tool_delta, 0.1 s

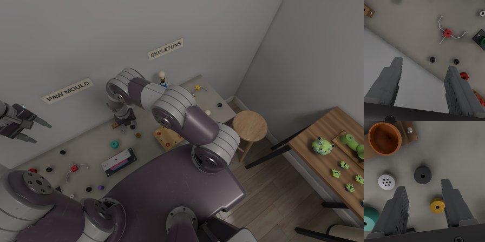R -290 825 385, 0 100 0, 92 0 39, 46. L -529 551 224, 0 100 1, -49 1 -87, 58. Base. Camera 889, 0 90 44, 100 0 0

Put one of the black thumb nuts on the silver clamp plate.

R500500500500500499500 B500500500
